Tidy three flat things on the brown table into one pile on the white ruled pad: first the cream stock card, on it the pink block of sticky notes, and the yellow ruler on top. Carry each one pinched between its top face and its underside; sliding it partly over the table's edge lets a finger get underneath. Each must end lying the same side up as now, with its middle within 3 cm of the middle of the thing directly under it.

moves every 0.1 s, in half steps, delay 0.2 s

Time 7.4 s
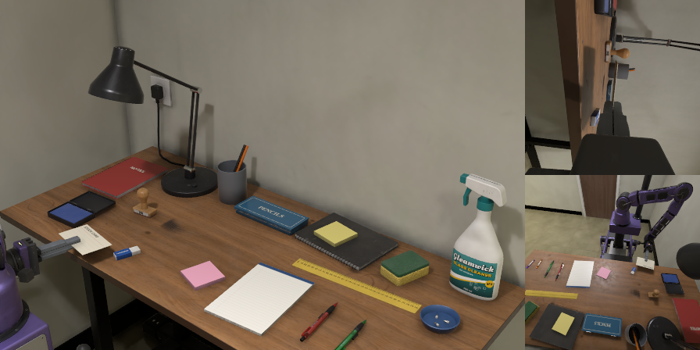C526 R393715596580509560507400505000e323622566

R603486457491530515500e569450511
R603488457493530516500
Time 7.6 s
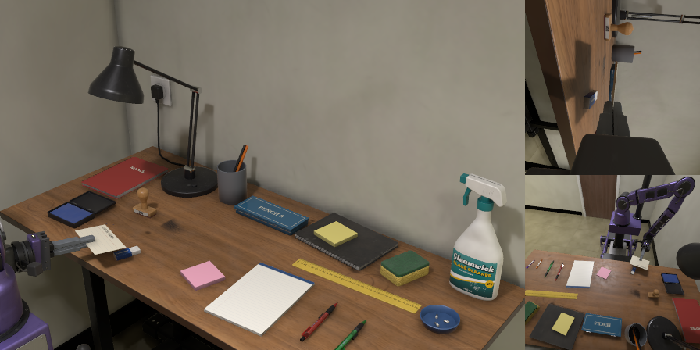C526 R402713592584514553512401507000e327619567

R601490457493528516500
R603494457495528516500
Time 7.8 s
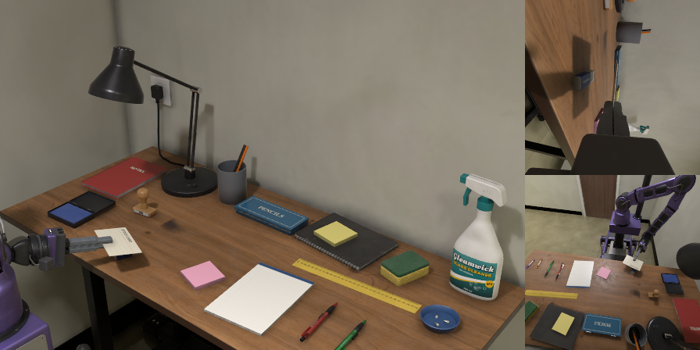C526 R416711586589522540520402509000e339611568

R603496457495528516500
R603498459495528516500
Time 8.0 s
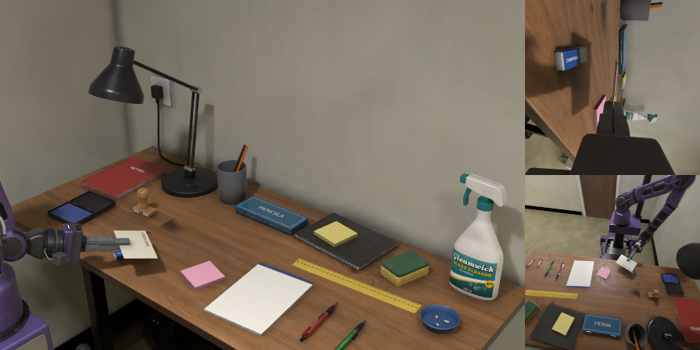C526 R427710581591528530526404509000e348606569

R601498459497528516500e577472495
R601502459499528516500e575478493
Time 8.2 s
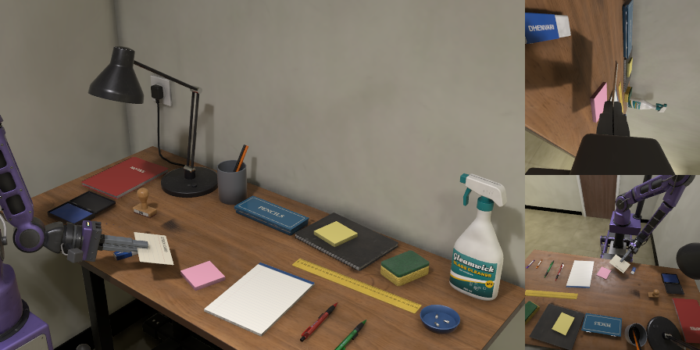C526 R438709576592533519533406507000e358603569

R601504461499528516500e577484493
R601506461499526516500e575488493
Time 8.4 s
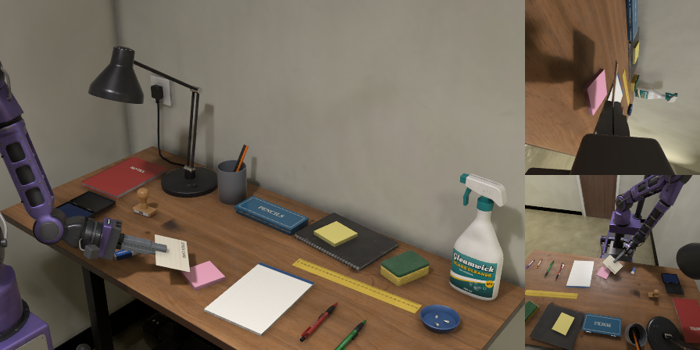C526 R449709572592539509539408504000e366600568

R601508461501526516500e573496495
R599512461503526514500e570504497
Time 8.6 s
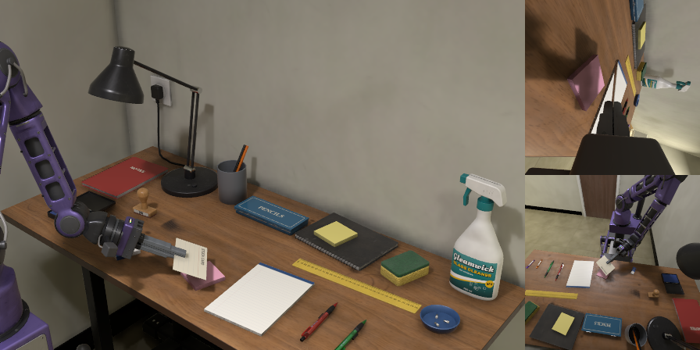C526 R460710567590544500544410500000e374599568

R595514463503526514500e568512499
R589518464503524514500e562518502
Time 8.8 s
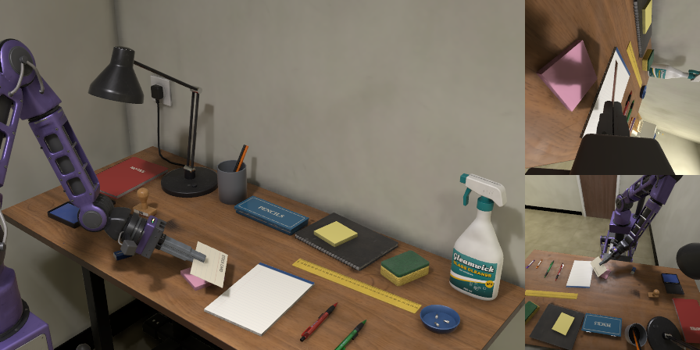C526 R469711564587548493548412497000e378599567

R576520471501518512500
R558520478501514508500
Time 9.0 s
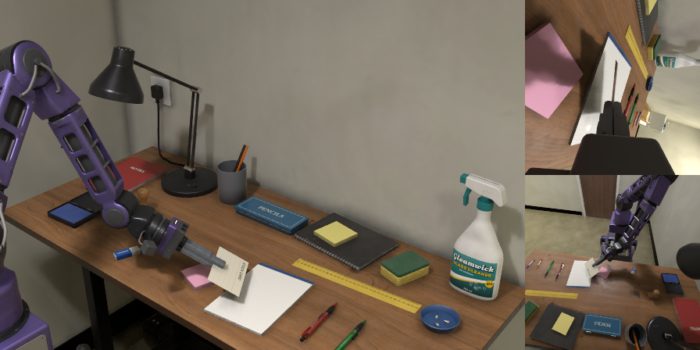C526 R479712560584553485552415491000e385600567

R541518483502508504500
R527518486
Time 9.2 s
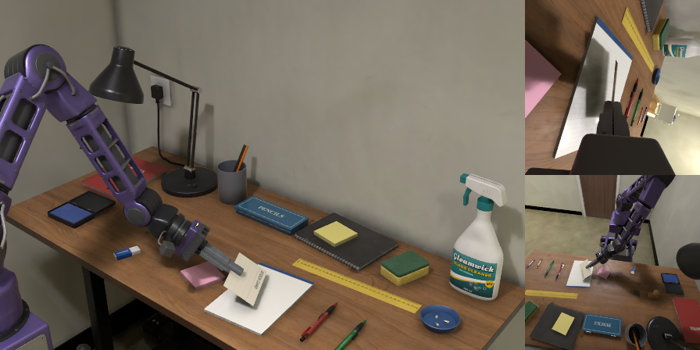C526 R489715556579558479556418485000e393604568

R513512493
R504504498
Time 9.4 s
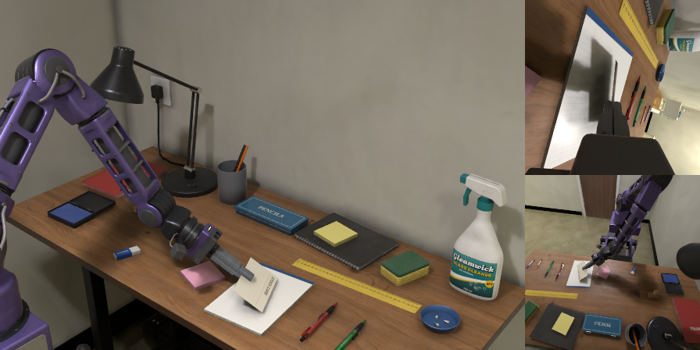C526 R492717554578558477556419484000e395605568

hold
hold
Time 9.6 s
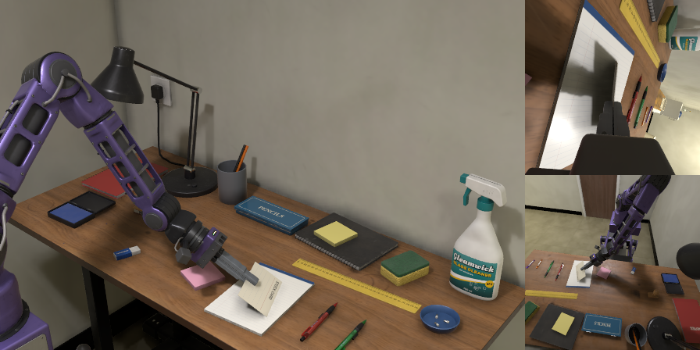C526 R494718553578558477556419484000e397606569

R500502502500500500517
hold
hold
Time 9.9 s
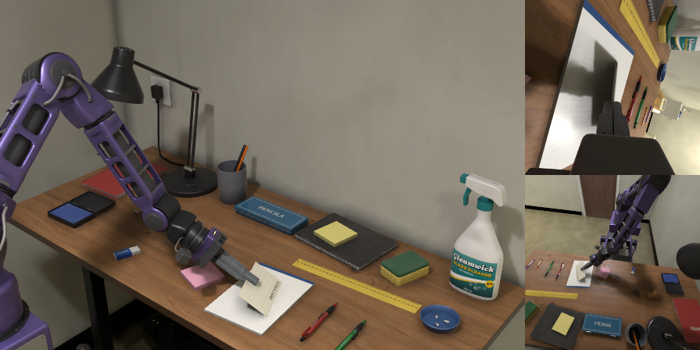C526 R494718553578558477556419484000e397606569

hold
R492502501
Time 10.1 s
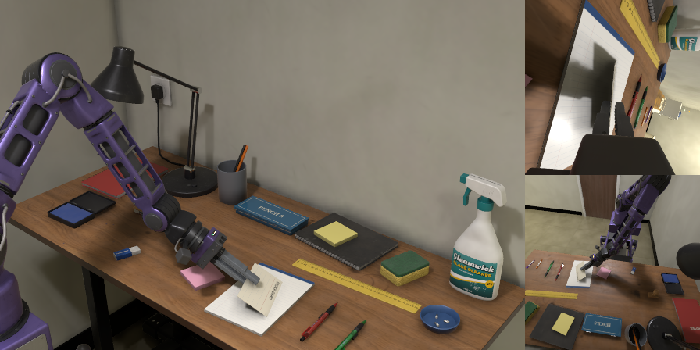C526 R494718553578558477556419484017e397607569

R477508506
R461512511
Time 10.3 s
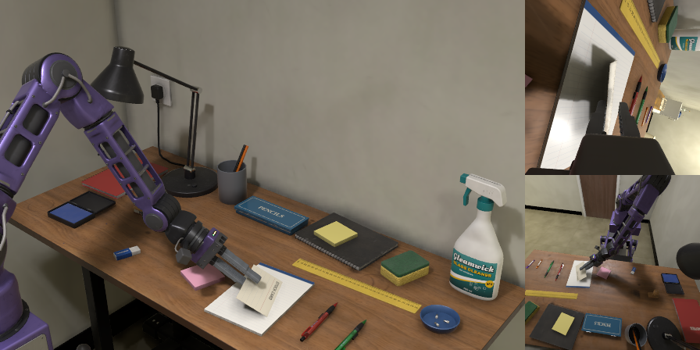C526 R494718553578558477556419484017e397606569

R449512514
R457508511
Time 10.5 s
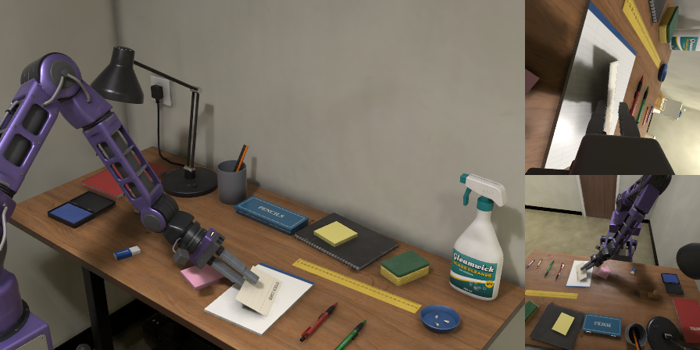C526 R491719554578558477556419484017e395607570

R480504505
hold
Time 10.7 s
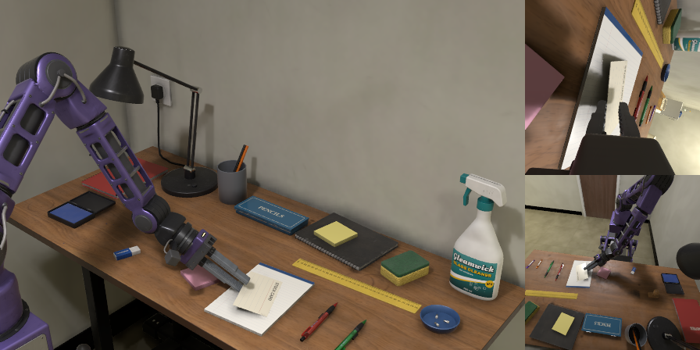C526 R485720556578558477556419484017e392606570

hold
hold
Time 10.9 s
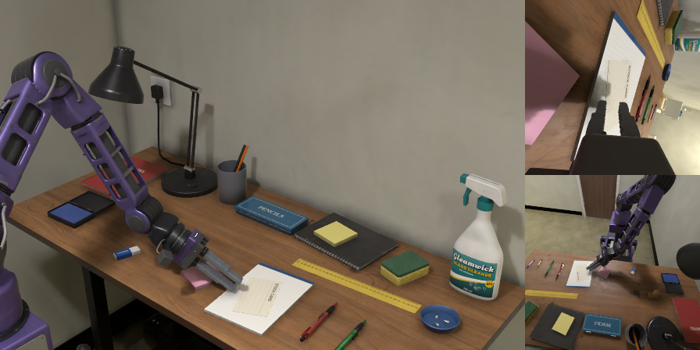C526 R484721556578558477556419484017e392606570

R495484508500488504500
R489470515500474506483
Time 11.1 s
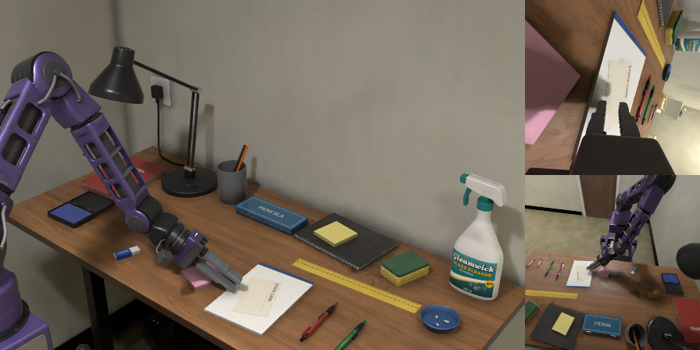C526 R484721556578558477556419484017e392606570

R481470521500468506500
R476480526500466506500e501458464
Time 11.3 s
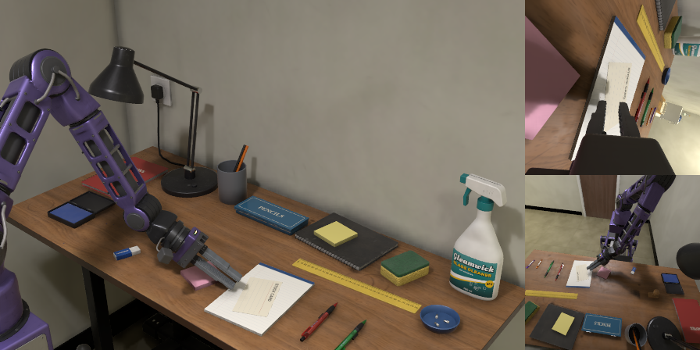C526 R483717558578560484559420489013e391601567

R474486532500466506500e504464464
R474492532500468506500
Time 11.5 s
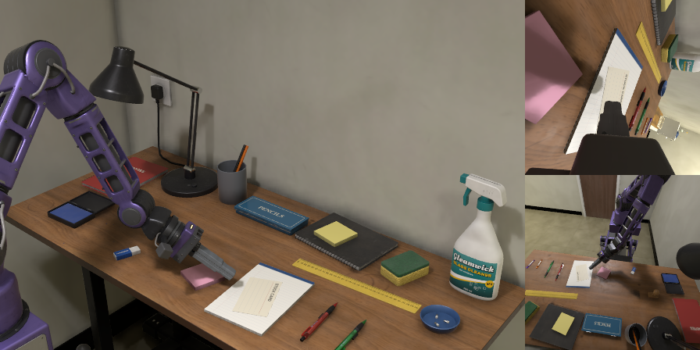C526 R480715561578562494562421497000e391597563

R474496532499468508500
R474498534499468508500
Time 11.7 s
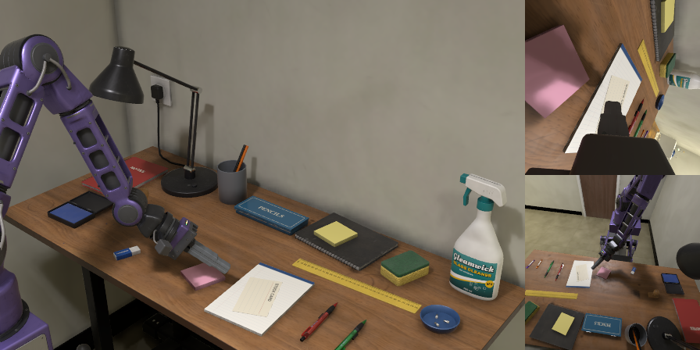C526 R477714564577564503563423505000e392593559

R474502534500468506500
R474506534500466506500
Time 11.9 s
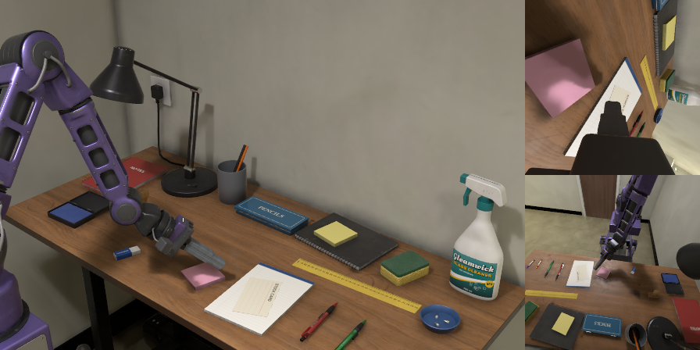C526 R474714568574566512565425513000e394590555

R474512532500468506500
R474516530500468506500e542494473
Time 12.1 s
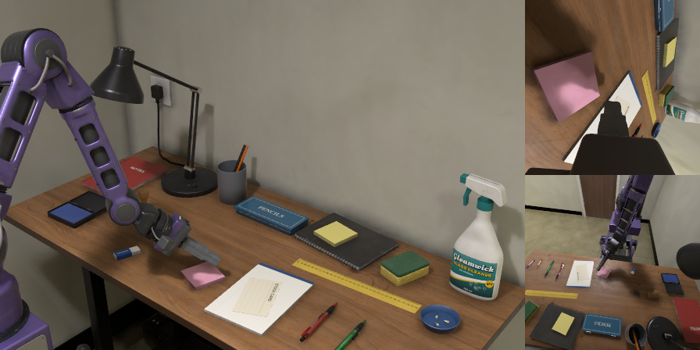C526 R472715572571567521564426521000e397589552

R478522527500470506500e563498464
R483526521500474506500e584504450
